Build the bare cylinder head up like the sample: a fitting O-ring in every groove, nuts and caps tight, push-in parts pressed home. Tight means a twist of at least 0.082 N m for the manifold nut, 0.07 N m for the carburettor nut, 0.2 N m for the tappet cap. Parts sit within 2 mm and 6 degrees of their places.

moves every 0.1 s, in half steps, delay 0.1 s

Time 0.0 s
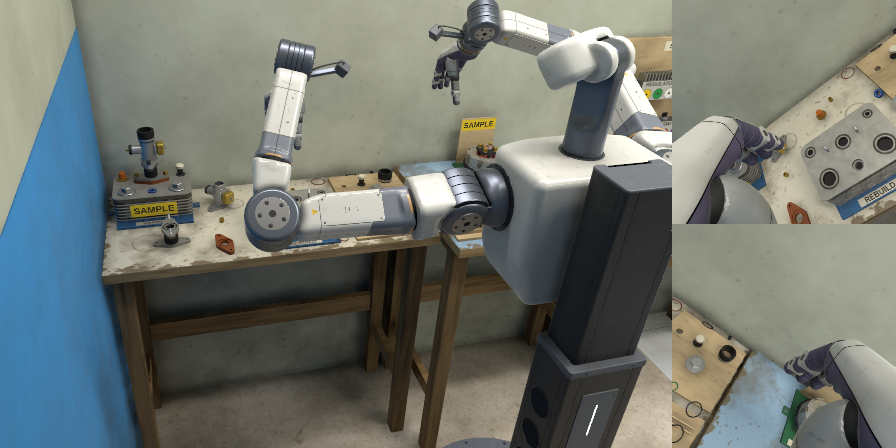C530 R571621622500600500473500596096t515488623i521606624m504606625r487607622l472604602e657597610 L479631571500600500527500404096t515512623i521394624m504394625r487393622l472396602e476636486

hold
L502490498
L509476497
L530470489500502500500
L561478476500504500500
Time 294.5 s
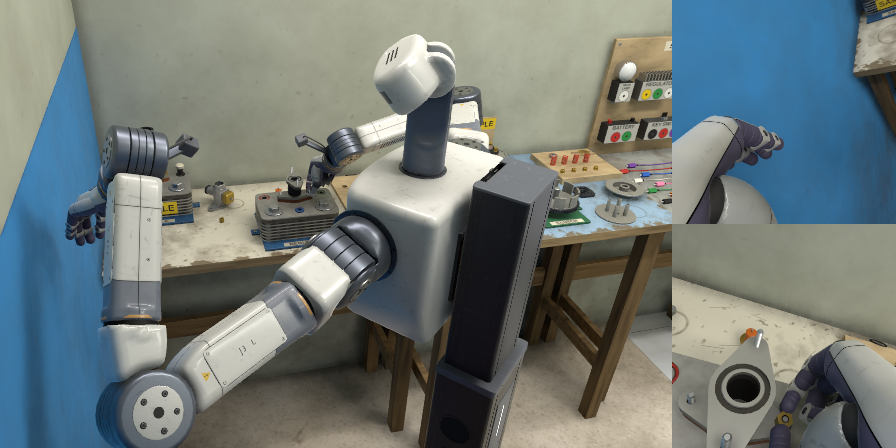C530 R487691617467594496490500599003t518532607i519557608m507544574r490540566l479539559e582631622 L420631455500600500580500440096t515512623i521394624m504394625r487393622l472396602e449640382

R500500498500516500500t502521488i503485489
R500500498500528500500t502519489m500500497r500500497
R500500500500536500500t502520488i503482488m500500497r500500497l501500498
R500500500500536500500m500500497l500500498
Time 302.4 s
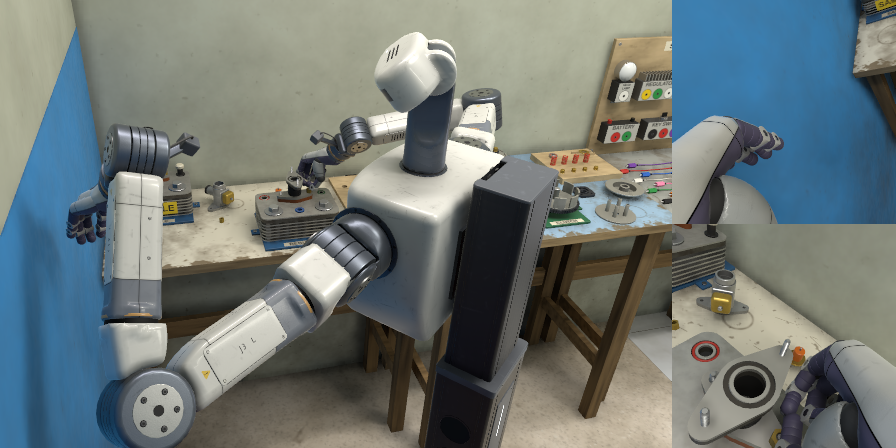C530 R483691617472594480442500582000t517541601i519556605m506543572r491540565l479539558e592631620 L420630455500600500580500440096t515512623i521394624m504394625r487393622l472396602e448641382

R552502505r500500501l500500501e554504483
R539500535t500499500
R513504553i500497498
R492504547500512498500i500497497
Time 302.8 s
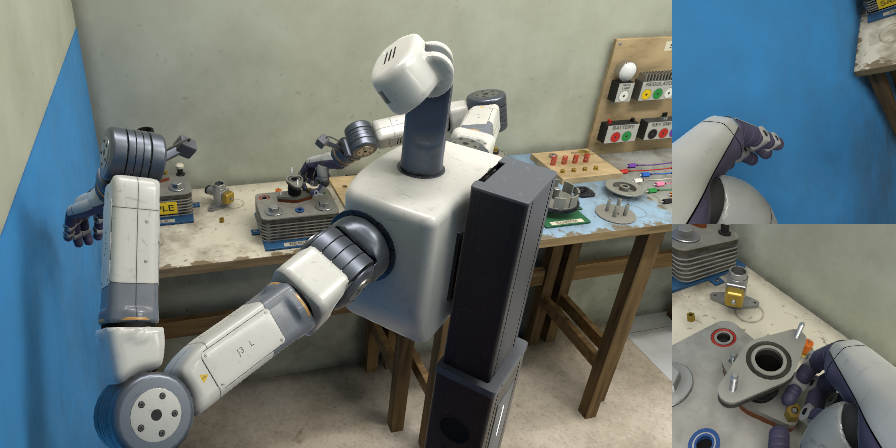C530 R487691614472594479440500580007t518531607i519564610m506543574r490540566l479539559e597632618 L419631454500600501580500440096t515512623i521394624m504394625r487393622l472396602e449641382

R466500510498520502500i500499499
R462500473500530500500t500504498
R477502455502532500500t503506497
R508502467502532500500t505506496
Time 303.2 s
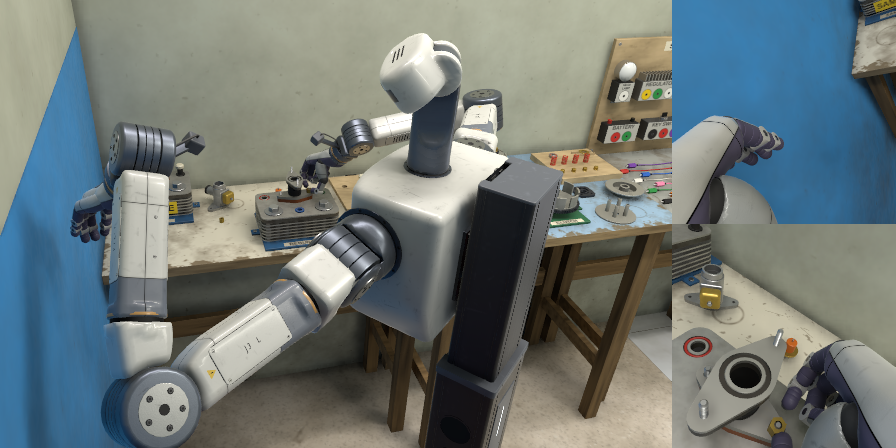C530 R486691618471594483451501587008t514529608i518561607m506543574r490540566l479539560e592632620 L421630455499600500580501440096t515512623i521394624m504394625r487393622l472396602e449641382

R547502496500532500500t502502499
R552498525500532500500t500499500
R533504544500532498500e502494500
R508506548501536496500t499499501e470492509
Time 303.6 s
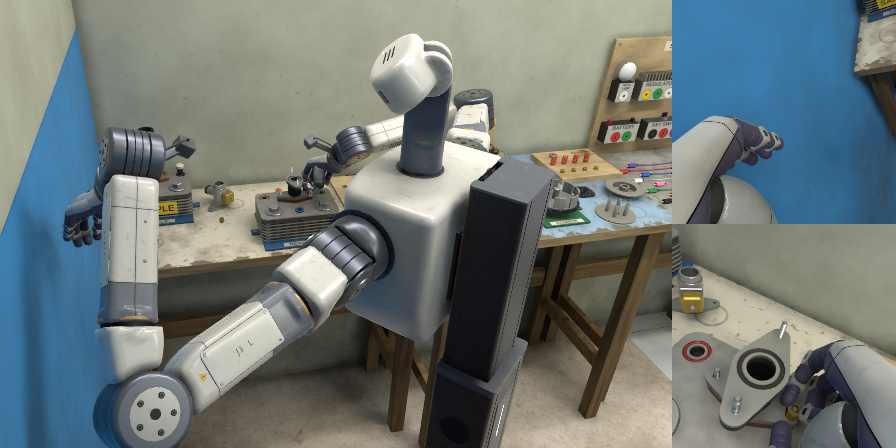C530 R486691614467594489469500595004t518534606i520563610m506543574r490540566l479539560e590632621 L419631454500600500580500440096t515512623i521394624m504394625r487393622l472396602e449641382

R475500526498534502500i499499498e431494512
R456500496500534502500e408498515
R460504473500534500500t501505496
R493504470500526498500t505505496i500501500
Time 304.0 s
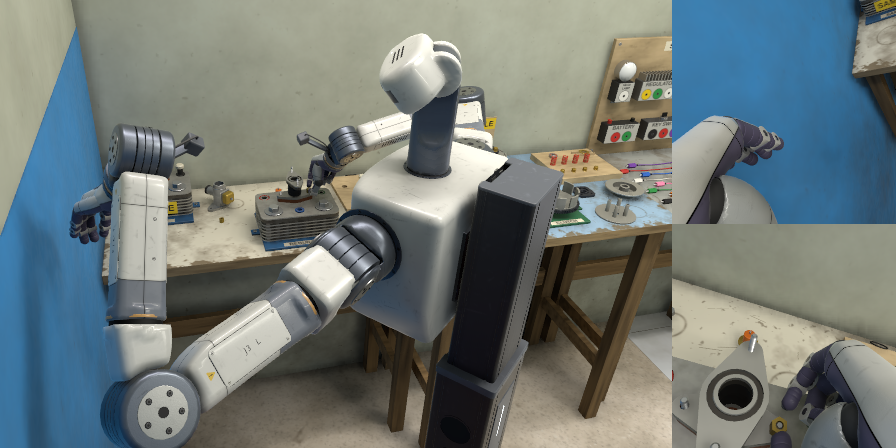C530 R486691618466594497492501600008t513529609i518561607m506543574r490540566l479539560e580631623 L421630454499600500580501440096t515512623i521394624m504394625r487393622l472396602e449641382

R542502479t502501499i500502501
R547496500500494500500t501498501
R518500515500480500500i499500499
R489498516500478502500
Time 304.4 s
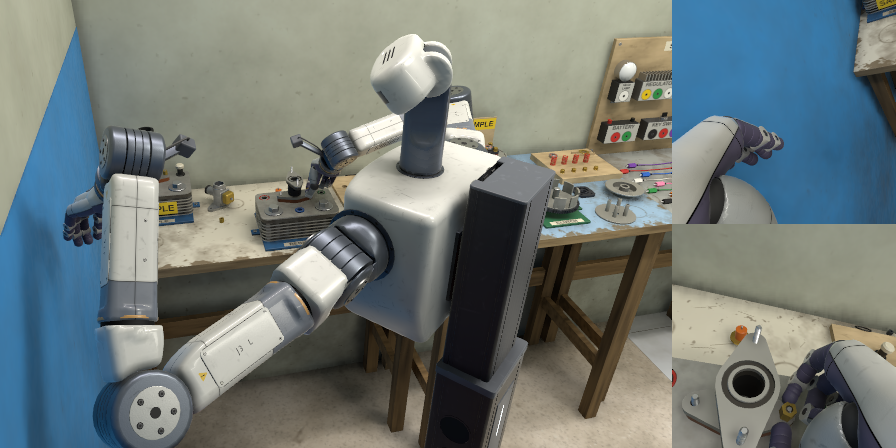C530 R488692615467594500501500600006t518533606i518565609m506543574r490540566l479539560e579632623 L419631455500600500580500440096t515512623i521394624m504394625r487393622l472396602e449641382

R484500511500486500500
Rt500499500
hold
hold
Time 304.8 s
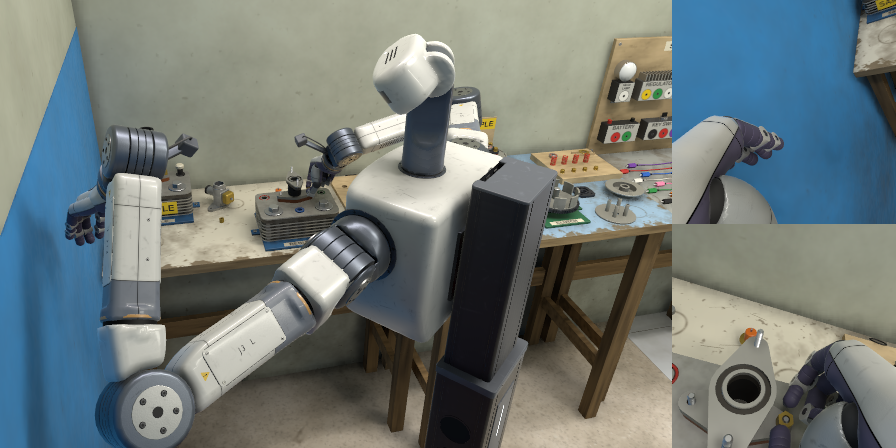C530 R486692617467594496490500600007t518531607i518563608m506543574r490540566l479539560e582632622 L419631455500600500580500440096t515512623i521394624m504394625r487393622l472396602e449641382

hold
R498502502500502500500
R498502500500506502500
R500500500501510504500
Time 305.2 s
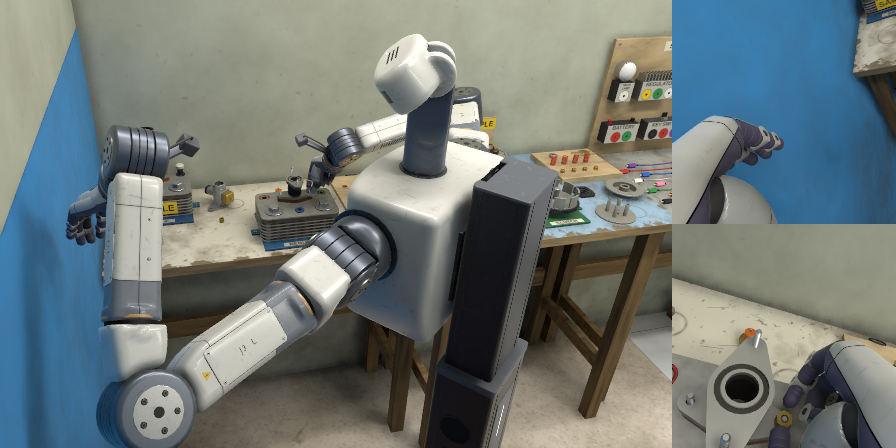C530 R487691617466594497491500600008t518531606i518563608m506543574r490540566l479539560e582632623 L420630455500600500580500440096t515512623i521394624m504394625r487393622l472396602e449641382

R502498500501516508500
R502500500500520510500
R500502498500518510500
R500502498499514508500t500505500i501495500
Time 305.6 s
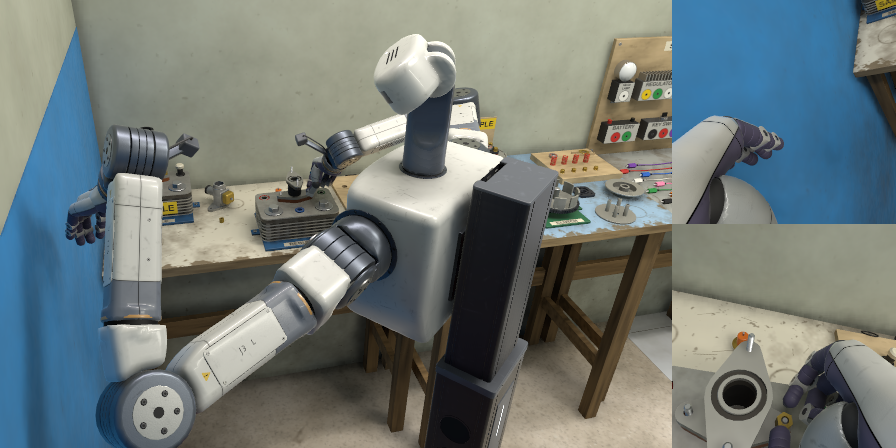C530 R487691617461592501503500600008t518531606i518563608m506543574r490540566l479539560e580633623 L420630455500600500580500440096t515512623i521394624m504394625r487393622l472396602e449641382

R500500500499510504500e491492503
Ri501495500
Rt500498500i501495500
Ri500495500
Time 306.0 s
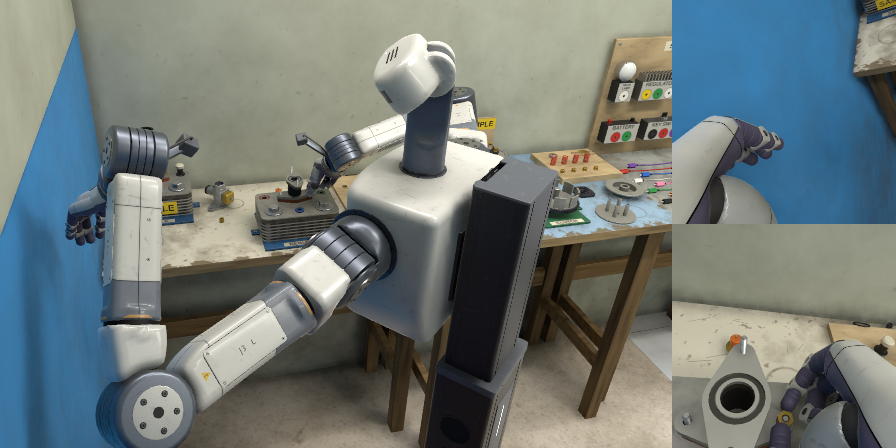C530 R486691617458591503508500600002t517533607i519559608m506543574r490540566l479539560e579632623 L420630454500600500580500440096t515512623i521394624m504394625r487393622l472396602e449641382

R500500502500502500500t500499499i500499499
R500500500500504500500t501509496i501494496m500500499r500500498l500500499
R500500498500516500500t502517492i503489492m500500497r500500497l501500497
R500500498500530500500t502520489i503484489
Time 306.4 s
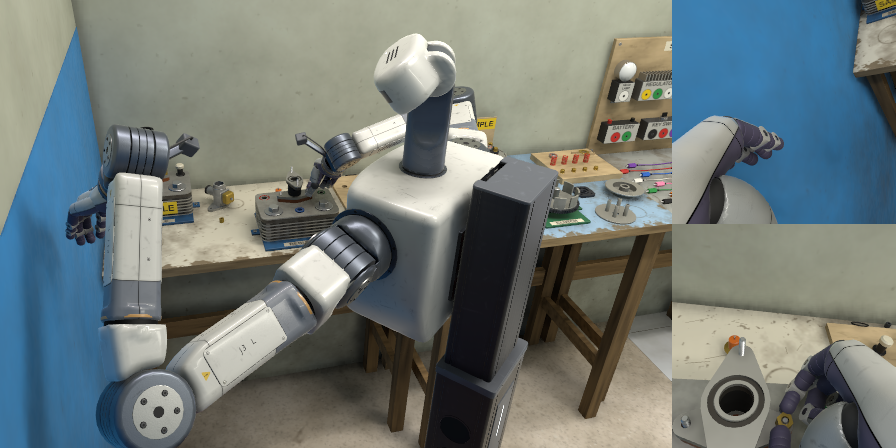C530 R487691617458591504511500599002t518533606i519556607m506543573r490540565l478539559e577632623 L420631455500600500580500440096t515512623i521394624m504394625r487393622l472396602e449641382

R500500498500536500500m500500497r500500497l501501497
R500502498500536500500t503520488i504482487m500500497r500500497l501500498
R500502500500524500500i504481487m500500497l500500498
Rm500500497r500500497l500500498
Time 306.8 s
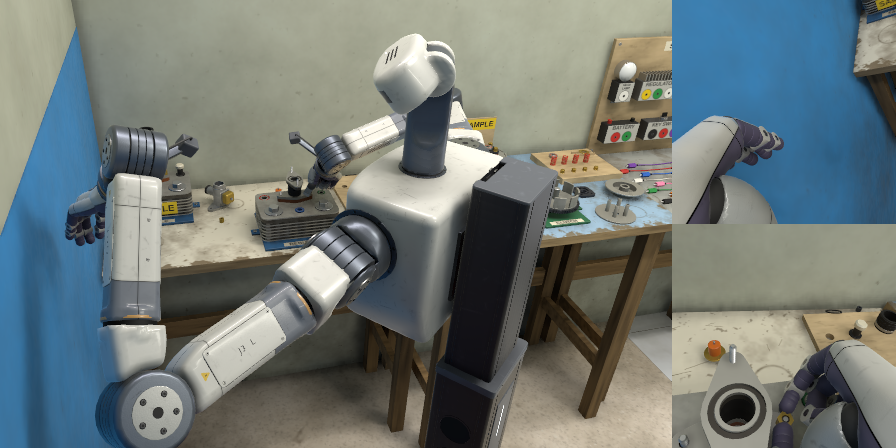C530 R487691617460591514533500594001t516534606i519557608m506543569r490540561l479540555e568633624 L420631454500600500580500440096t515512623i521394624m504394625r487393622l472396602e449641382

hold
R502502502498502500500t505520488i504481486m500500497r500500497l500501498
hold
Rm500500497r499501498l500501498
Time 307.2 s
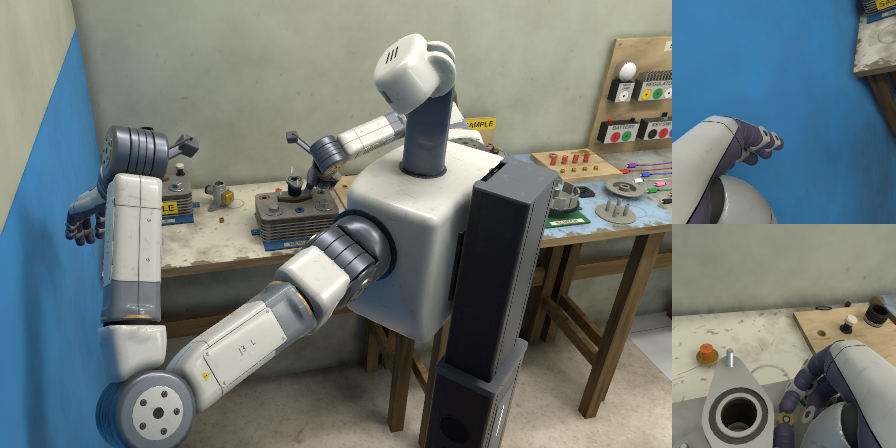C530 R486691617461591515536500593001t515534606i519557609m506543567r491540559l479540553e568633624 L420631454500600500580500440096t515512623i521394624m504394625r487393622l472396602e449641382

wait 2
Rt503510495i502489494
Rt500501500i500499500m500500501r501499500l500500501
Rt500498500i500502500
Rt499496500i499505500
Rt500495501i499505500
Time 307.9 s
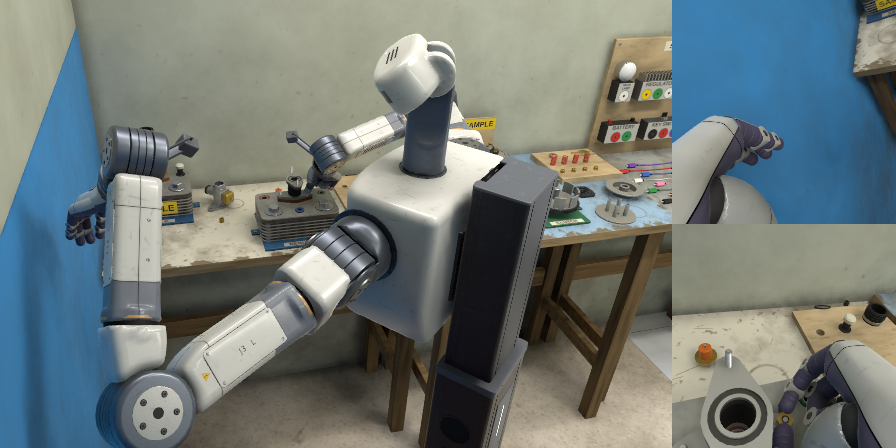C530 R487691617461591515536500593002t515533607i519557609m506543564r491540557l478541552e568633624 L420631454500600500580500440096t515512623i521394624m504394625r487393622l472396602e449641382

Rt500496501
Rt500499500i499503500m500500502r500500501l500499501
Rt502502499i500502499m500500505r499500503l501499504
Ri500501499m500500506r499499504
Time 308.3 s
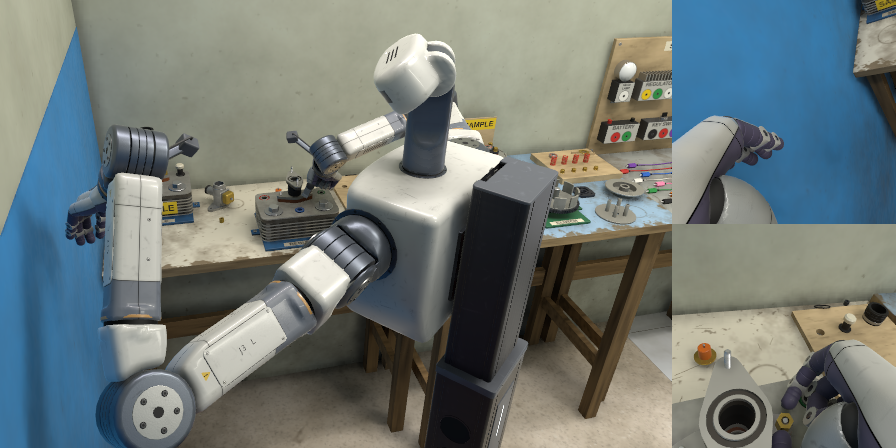C530 R487691617461591515536501593009t515528607i518562609m506543565r491540557l478541553e568634624 L420631455500600500580500440096t515512623i521394624m504394625r487393622l472396602e449641382

Rm500500506r499501505l500500503
Rm500500505r500501504l500500502
Rr500501503l500500502
R502494498r500500502
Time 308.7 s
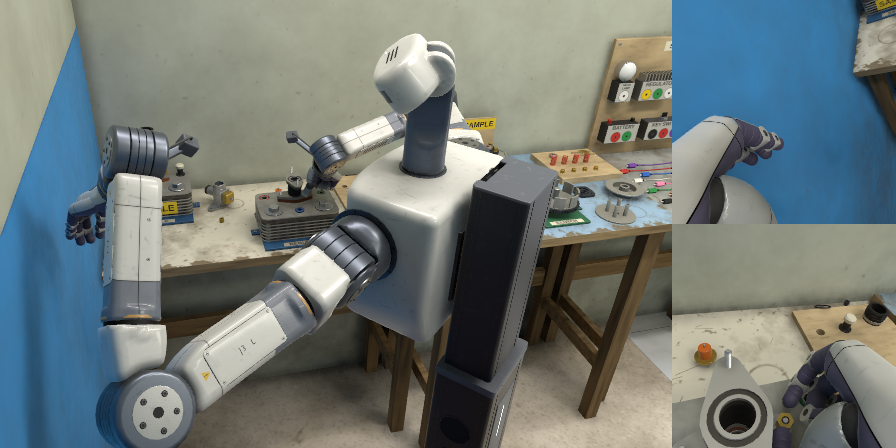C530 R487691617461591515536501593008t517530606i518563608m506543572r490540563l478540557e568634624 L420630455500600500580500440096t515512623i521394624m504394625r487393622l472396602e449641382

R505486497
R507478497r500500501l500499501
R509474497r500500501
R507480497
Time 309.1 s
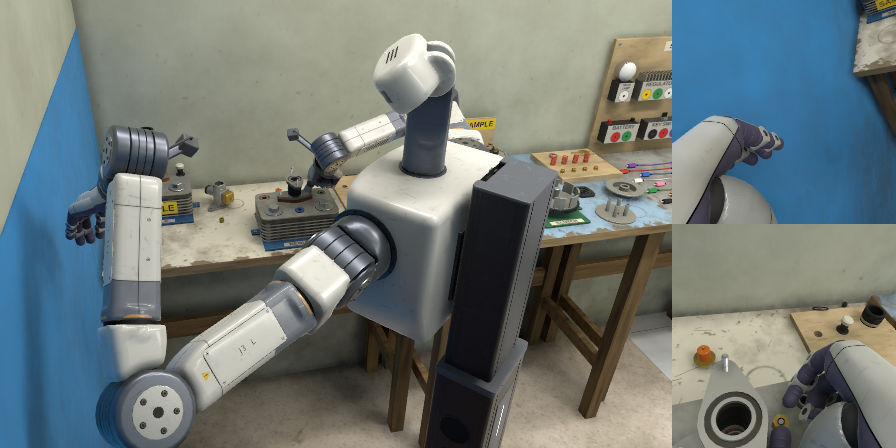C530 R488688617461591515536501593007t517531606i518563608m506543574r490540565l478539559e569632624 L420631455500600500580500440096t515512623i521394624m504394625r487393622l472396602e449641382

R502490498r500500501
hold
hold
R500500500
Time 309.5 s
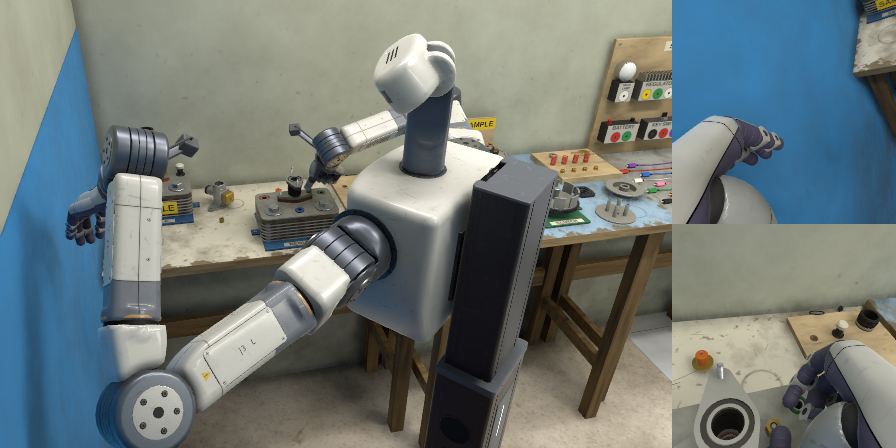C530 R488686617461591515536501593007t517531606i518563608m506543574r490540566l478539559e570632624 L420631455500600500580500440096t515512623i521394624m504394625r487393622l472396602e449641382

R500498500
R500486500
R500472500
R500452500e502476498
R500438500
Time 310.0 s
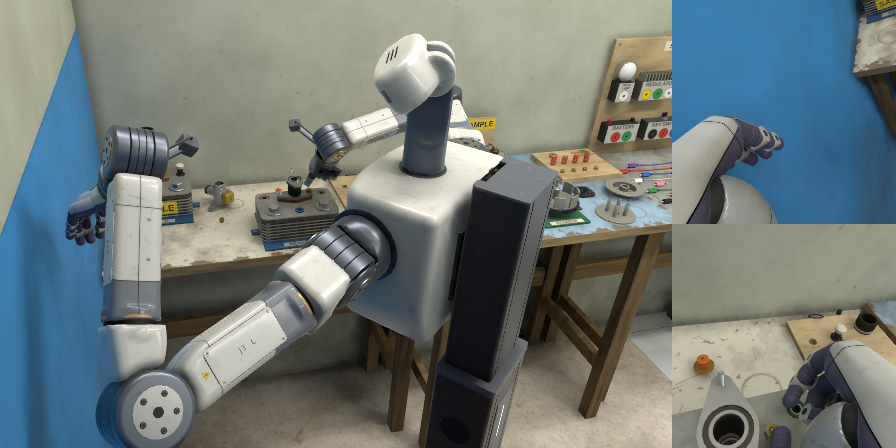C530 R488682617461591515536501593007t517531606i518563608m506543574r490540566l478539559e570631624 L420631455500600500580500440096t515512623i521394624m504394625r487393622l472396602e449641382

R500430500
R500432500
R500444500
R500458500
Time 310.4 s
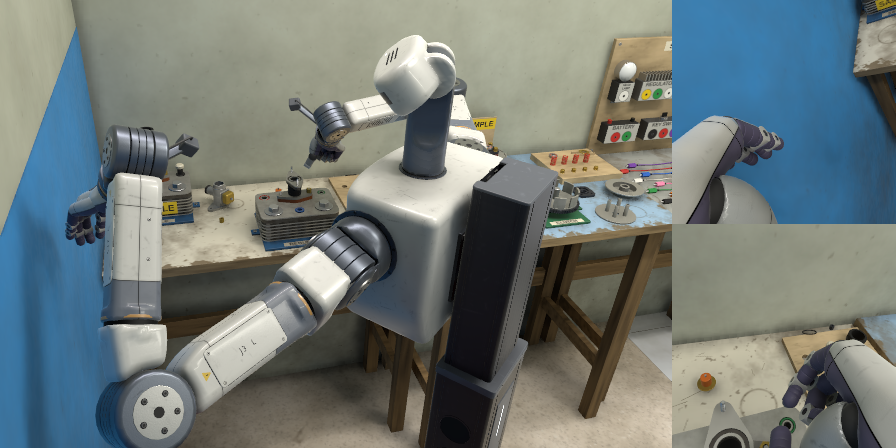C530 R488669617461591515536501593007t517531606i518563608m506543574r490540566l478539559e571626623 L420630454500600500580500440096t515512623i521394624m504394625r487393622l472396602e449640382

R500478500
hold
hold
hold
B498498495
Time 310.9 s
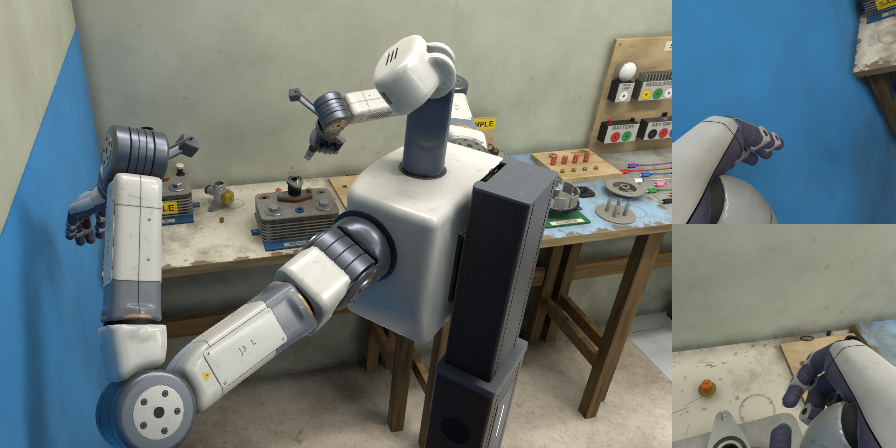C530 R488665617461591515536501593007t517531606i518563608m506543574r490540566l478539559e571624623 L420631455500600500580500440096t515512623i521394624m504394625r487393622l472396602e449640382

B494493481
B488486463
B485481452
B486480452
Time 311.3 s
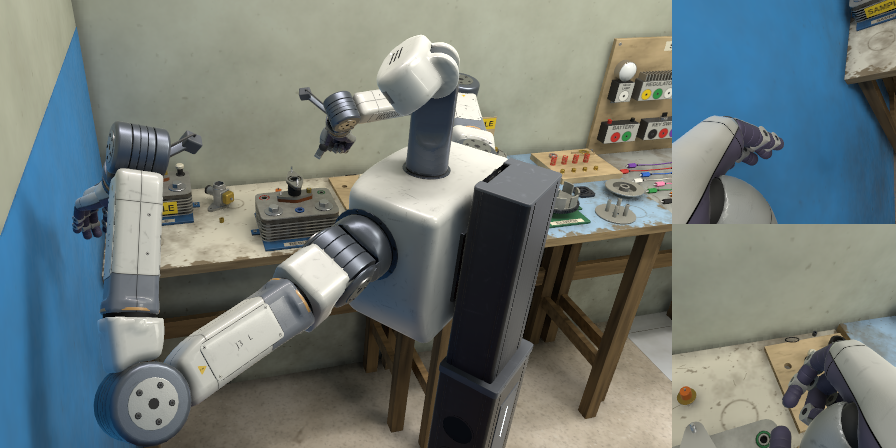C530 R499665620462591517541500591007t517531606i518563608m506543574r490540566l478539559e582624623 L421631462500600501576500435096t515512623i521394624m504394625r487393622l472396602e447640389

B489485463
B495493481
hold
hold
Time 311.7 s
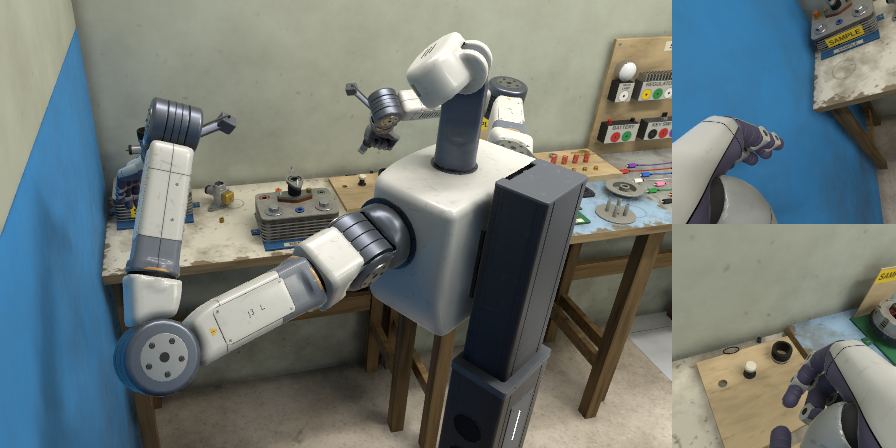C530 R525665629463591521551501586007t517531606i518563608m506543574r490540566l478539559e606624621 L430630480499600500569500427096t515512623i521394624m504394625r487393622l472396602e445640403

hold
hold
hold
hold
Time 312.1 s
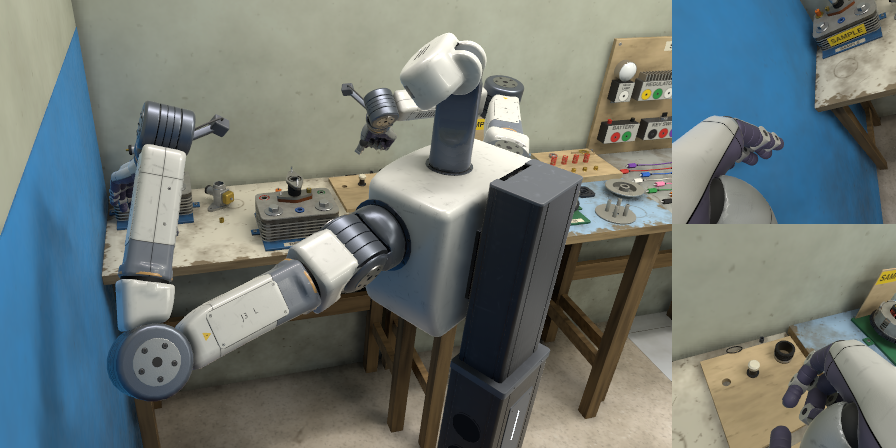C530 R522665628464591521551501586007t517531606i518563608m506543574r490540566l478539559e605624621 L428631479500600500569500427096t515512623i521394624m504394625r487393622l472396602e445640403

hold
hold
hold
hold
